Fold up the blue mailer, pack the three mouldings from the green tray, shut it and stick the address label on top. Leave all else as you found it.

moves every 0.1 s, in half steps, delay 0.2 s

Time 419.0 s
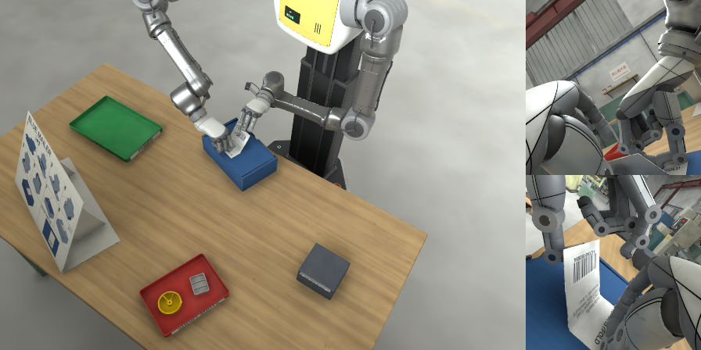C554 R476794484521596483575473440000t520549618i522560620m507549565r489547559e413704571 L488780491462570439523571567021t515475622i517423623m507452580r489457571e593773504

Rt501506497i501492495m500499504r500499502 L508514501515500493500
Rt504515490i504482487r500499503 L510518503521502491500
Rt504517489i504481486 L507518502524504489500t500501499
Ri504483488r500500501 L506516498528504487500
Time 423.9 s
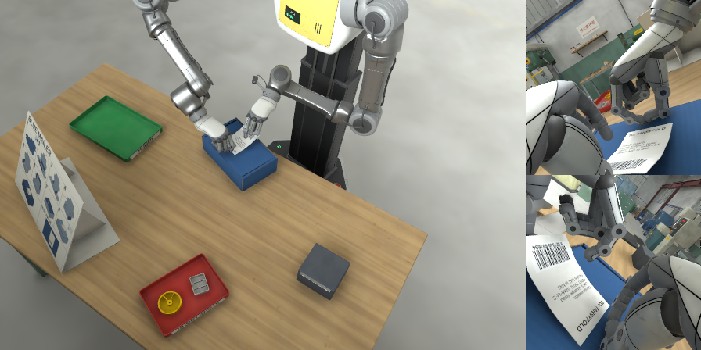C554 R476794484521596483575473440000t520548618i521559620m507549566r489547559e413704571 L496787497472589465534543583022t515476622i517423623m507452580r489457571e600773510

Rt503512494i504487493m500501498r500501498
Rt501507497i503492497
Rt500502500i502497500m500501497r500501498
Rt499496502i501502502m500501497r500501498
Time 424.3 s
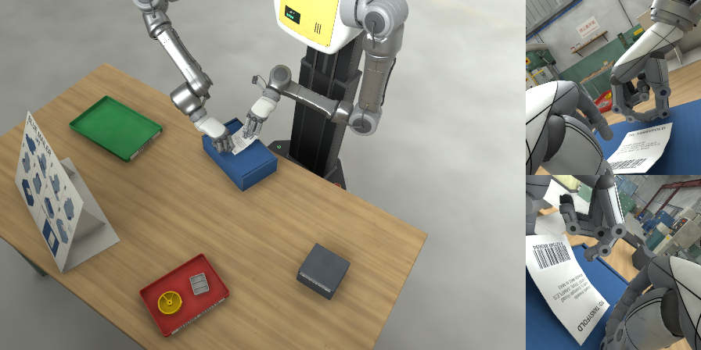C554 R476794484521596483575473440000t520549618i520559619m507550566r489547559e413704571 L496787497472589465534543583021t515475622i517423623m507452580r489457571e600773510

Rt499494503i499504503m500500499r500501500
Rt501504498i501494496m500498504r500499503
Rt503514492i504483488m500498505 Lt500500501
Rt504517488i504480484
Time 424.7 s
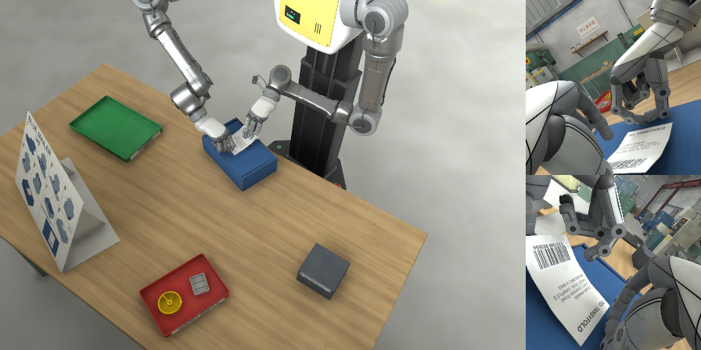C554 R476794484521596483575473440000t520548619i521562622m507549565r489547559e413704571 L496787497472589465534543583021t515475622i517423623m507452580r489457571e600773510

Rt504516490i505483488m500501500r499500500
Rt502511494i504489493m500501497r500501497
Rt501506497i503493497
Rt500500501i500498500m500501497
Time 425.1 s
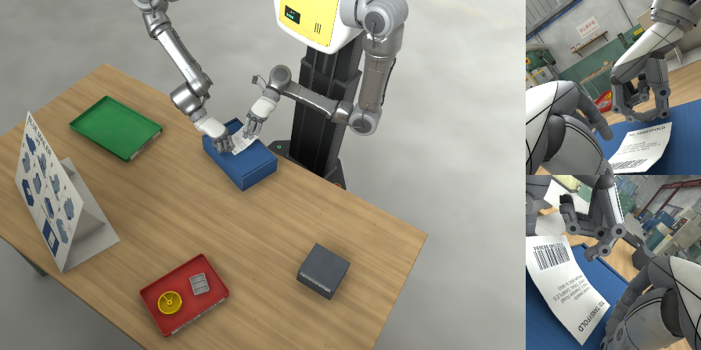C554 R476794484521596483575473440000t520549618i521559619m507549568r489547560e413704571 L496787497472589465534543583021t515475623i517423623m507452580r489457571e600773510

Rt499496502i493504503m500501497r500501498 Lt500500499
Rt501506497i498493496m500500501r500500501
Rt503515490i503483487m500499503r500499502
Rt504516489i504481486
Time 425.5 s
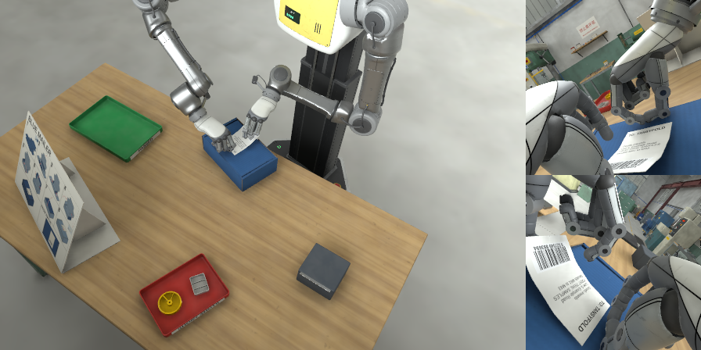C554 R476794484521596483575473440000t520548618i522561621m507550564r489547558e413704571 L496787497472589465534543583021t515475622i517423623m507452580r489457571e600773510

Rt503515491i503484489r500500501
Rt502511494i504489494m500501498r500501498
Rt501506498i503493498m500501497
Rt500500501i500498501r500501498
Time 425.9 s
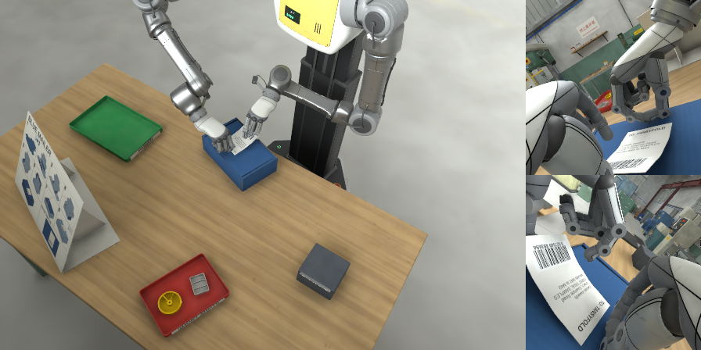C554 R476794484521596483575473440000t520549617i522559618m507549567r489547560e413704571 L496787497472589465534543583021t515475622i517423623m507452580r489457571e600773510

Rt499496502i493504503m500501497r500501498
Rt500498501i497500501m500500499r499501499
Rt502509495i502489493m500499503r500500502
Rt504517489i505481485r500499503
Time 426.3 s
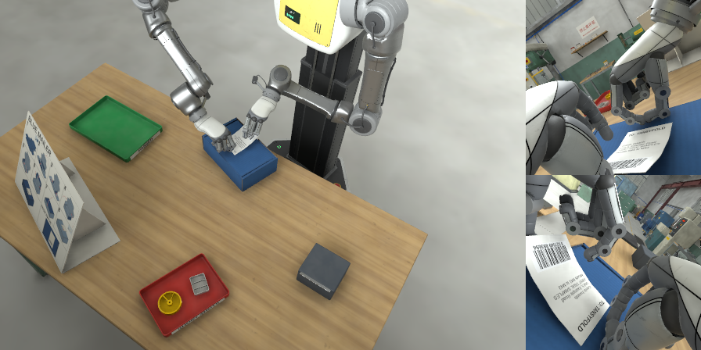C554 R476794484521596483575473440000t520548619i521561621m507550564r489547558e413704571 L496787497472589465534543583021t515475622i517423623m507452580r489457571e600773510

Ri502483486
Rt503515491i499486490r500500501
Rt502511494i504490494m500501498r500501498 Lt500500501
Rt501506498i503494498m500501497
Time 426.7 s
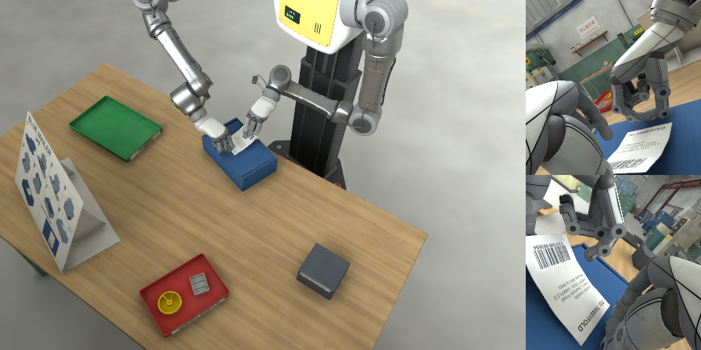C554 R476794484521596483575473440000t520548617i520558618m507549567r489546560e413704571 L496787497472589465534543583021t515475622i517423623m507452580r489457571e600773510

Rt500501500i501499500r500501498
Rt499494503i494505504m500501497r500501498
Rt499493503i496505503m500499502r500500501
Rt501504498i500493496m500498505r500499503
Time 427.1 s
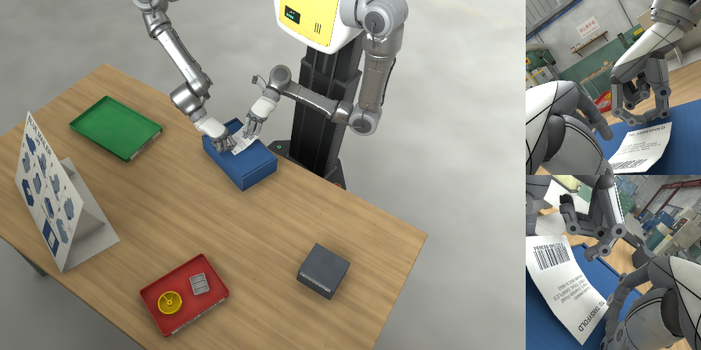C554 R476794484521596483575473440000t520548618i523561620m507550564r489547558e413704571 L496787497472589465534543583021t515475623i517423623m507452580r489457571e600773510

Rt503514492i504482487m500498506 Lt500500499
Rt504518489i504480485m500499503
Rt504516490i505484488m500501500r500500499
Rt502511494i502488493m500501497r500501498
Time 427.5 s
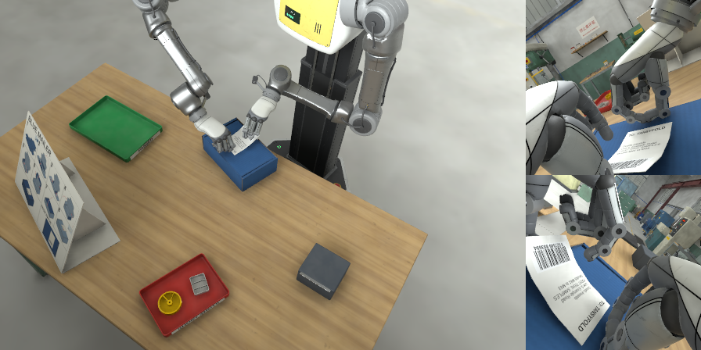C554 R476794484521596483575473440000t520549618i520559619m507548569r489546561e413704571 L496787497472589465534543583021t515475622i517423623m507452580r489457571e600773510

Rt501506497i503493497
Rt500501500i502498500m500501497r500501498
Rt499496502i495503502m500501497r500501498
Rt501506497i498493496m500500501r499500500
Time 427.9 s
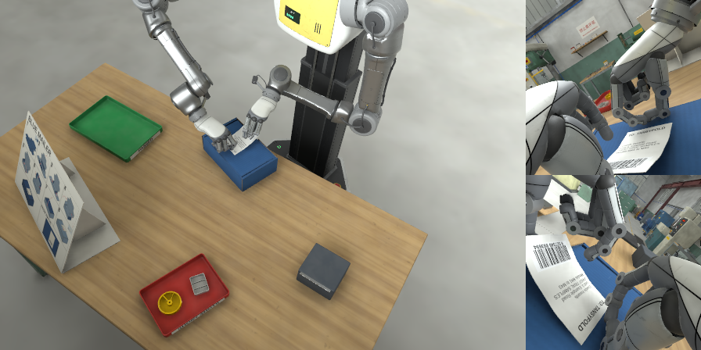C554 R476794484521596483575473440000t520549618i525559619m507549566r489547559e413704571 L496787497472589465534543583021t515475622i517423623m507452580r489457571e600773510

Rt503515491i502483488r500499502
Rt504516490i504482487m500499503r500499502
Ri504484489r500500501
Rt502511494i504489494m500501498r500501498
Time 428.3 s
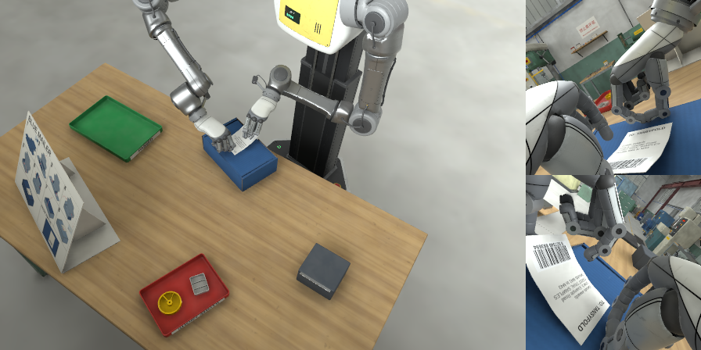C554 R476794484521596483575473440000t520549618i520559618m507549567r489547560e413704571 L496787497472589465534543583021t515475622i517423623m507452580r489457571e600773510

Rt501506497i503493497m500501497
Rt500500501i501498500r500501498
Rt499496502i494504503m500501497r500501498
Rt501506497i498493496m500499502r500500501 Lt500500501
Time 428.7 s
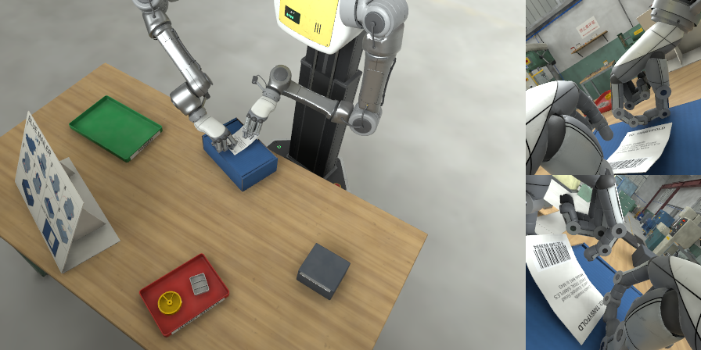C554 R476794484521596483575473440000t520549618i525559619m507550565r489547558e413704571 L496787497472589465534543583021t515475622i517423623m507452580r489457571e600773510

Rt503515491i502483488m500499503r500499502
Rt503516489i503482486
Rt503516491i503484489r500500501
Rt502511494i504489494m500501498r500501498
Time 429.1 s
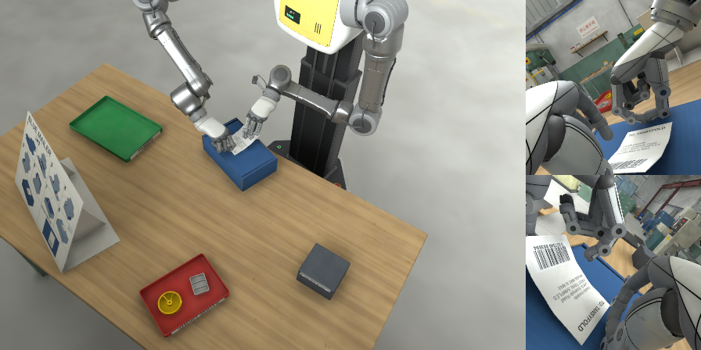C554 R476794484521596483575473440000t520549618i520559618m507549567r489547560e413704571 L496787497472589465534543583021t515475623i517423623m507452580r489457571e600773510

Rt501506498i503493498m500501497
Rt500500501i501498500r500501498 Lt500500499
R506502501t500501500i495500501
R505490504t502510494i499490493m500499502r500500501e497494502
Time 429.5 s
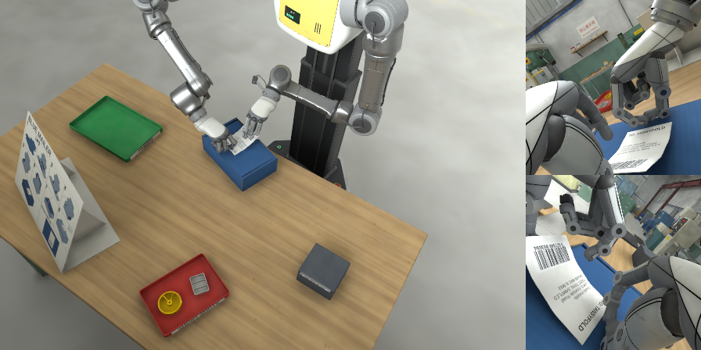C554 R476794484521596483575473440000t520549618i525559620m507550564r489547558e413704571 L496787497472589465534543583021t515475623i517423623m507452580r489457571e600773510

R504476505t503514491i502485489e494484505
R504466505t502509495i499490494m500501500r500501499e492476506
R505472506t501503499i496498500m500501498r500501498e494480505
Rt500498502i500501502m500501497
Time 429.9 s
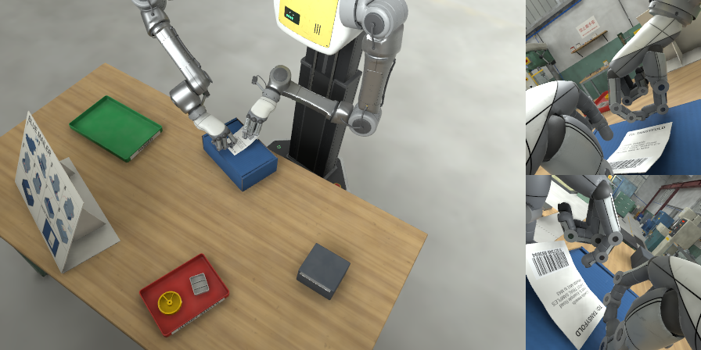C554 R476790484521596483575473440000t520548617i522558618m507549566r489547559e411700571 L496787497472589465534543583021t515475622i517423623m507452580r489457571e600773510

Rt499493504i495507504m500500499
R504498499m500499503r500499502
Rt500499500i499500500m500498506r500498505
Rt503514493i502486492m500498507r500498505
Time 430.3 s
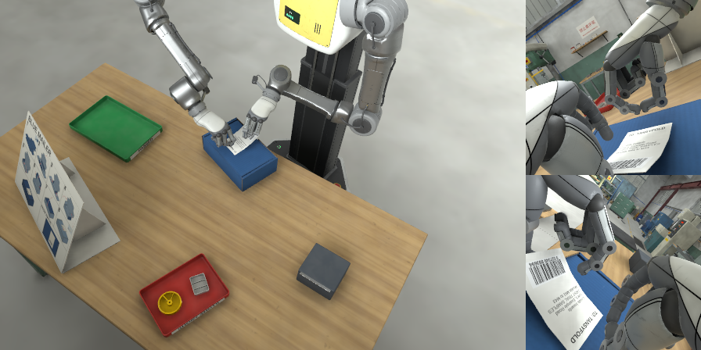C554 R476788485522596483575472440000t519543621i522563622m507550564r489547558e411699571 L496787497472589465534543583021t515475622i517423623m507452580r489457571e600773510

Rt505525486i504476484m500499504r500499503
Rt505522488i503479486m499500500r500501500
Rt503515493i500486492m500500497r500501497
Rt502509496i503491496 Lt500500501
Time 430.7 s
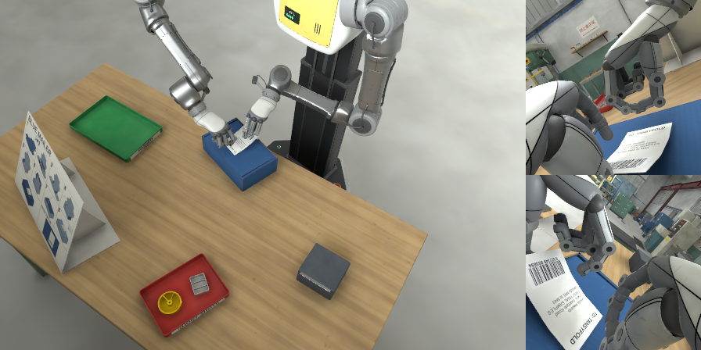C554 R476788485522596483575472440000t520548618i520558619m507548570r489545562e411699571 L496787497472589465534543583021t515475622i517423623m507452580r489457571e600773510

Rt501504499i503497499m500501497r500501497
Rt499498501i501503501m500501497r500501498
Rt499494503i497507503m500501498r500501499
Rm500500502r500499502
